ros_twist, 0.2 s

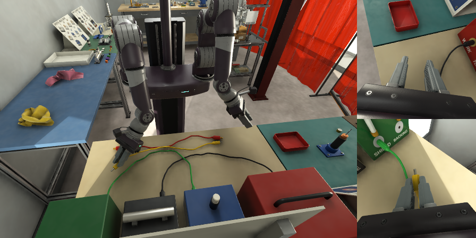R 470 -254 944, 45 -56 -70, -65 -74 17, 15. L 376 330 1007, 30 60 -74, 90 -44 1, 36. Base. Camera 881 -59 1538, -73 9 -68, 13 99 0

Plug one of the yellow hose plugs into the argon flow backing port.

right_twist: {linear: {x: 0.120, y: -0.140, z: -0.003}, angular: {x: -0.09, y: 0.08, z: 0.66}}
right_gripper: {position: 0.000}
left_twist: {linear: {x: 0.000, y: 0.000, z: 0.000}, angular: {x: 0.00, y: 0.00, z: 0.00}}
left_gripper: {position: 0.036}
cmd_vel: {linear: {x: 0.000, y: 0.000}, angular: {z: 0.00}}
